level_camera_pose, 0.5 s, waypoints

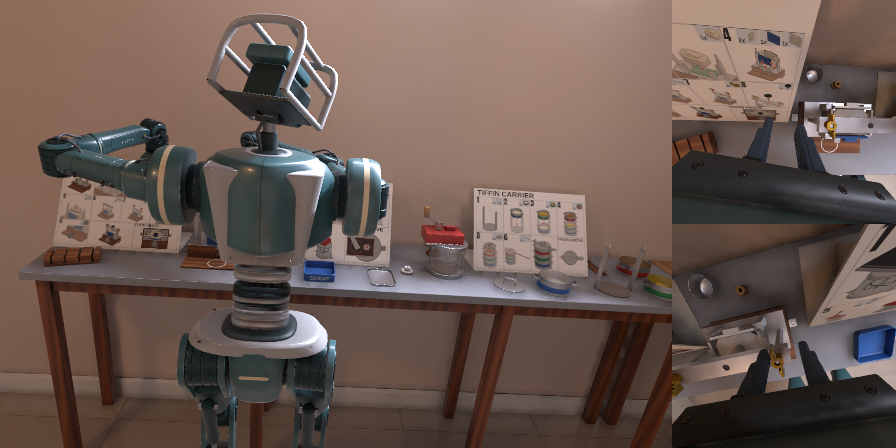R -248 496 1473, 0 100 -1, 100 0 3, 40. L -519 455 1448, 5 94 34, 99 1 -15, 30. Base. Camera 690, 3 35 94, 100 -8 0
R438624618500600499600500503040 L370614612505594534599501485030 B500500500

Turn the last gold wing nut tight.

R445624615500600499600500502040 L370614612505594534599501484030
